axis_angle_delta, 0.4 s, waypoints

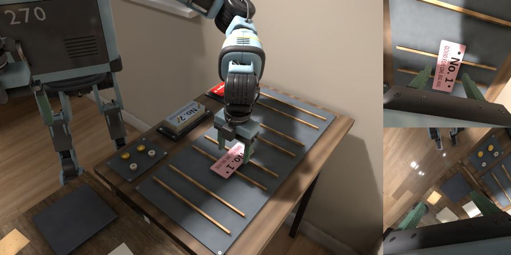R 425 -80 255, 0 0 -100, 0 100 0, 110. L 453 403 40, 0 1 -100, 87 50 0, 73. Base. Camera 976 110 627, -73 24 -64, 32 95 -2

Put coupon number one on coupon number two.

right position: 0.0 0.0 0.0
left position: 0.0 0.0 -1.9; gripper: 6.8
base: 0.0 0.0 0.0
